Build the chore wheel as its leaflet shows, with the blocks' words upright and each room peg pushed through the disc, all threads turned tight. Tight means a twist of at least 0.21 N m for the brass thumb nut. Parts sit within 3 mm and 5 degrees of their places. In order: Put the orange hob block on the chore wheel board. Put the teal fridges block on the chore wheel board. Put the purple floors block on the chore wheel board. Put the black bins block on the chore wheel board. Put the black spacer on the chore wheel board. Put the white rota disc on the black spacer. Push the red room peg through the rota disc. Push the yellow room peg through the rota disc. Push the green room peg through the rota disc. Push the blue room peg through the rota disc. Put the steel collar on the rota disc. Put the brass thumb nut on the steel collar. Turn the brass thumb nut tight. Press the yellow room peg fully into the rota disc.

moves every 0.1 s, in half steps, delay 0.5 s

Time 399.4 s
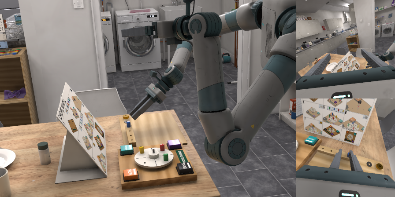C519 R473657650425562476469500595031e559580735 L492545554433514573575511566128e550617491

hold
hold
R501498498
R501498496
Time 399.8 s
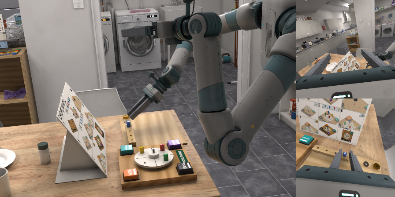C519 R470658654425562476469500595031e559580736 L492545554433514573575511566128e550617491

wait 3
R499510498
R496522495
R490534495
R486536494e486520479
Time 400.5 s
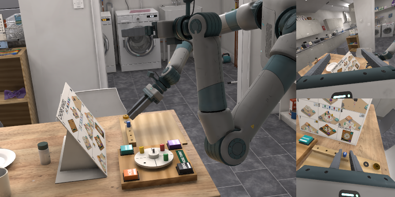C519 R470658653425562476469500595031e559580736 L492545554433514573574511566128e550617491

R486534496e486518479
R491526496
R495516495
hold
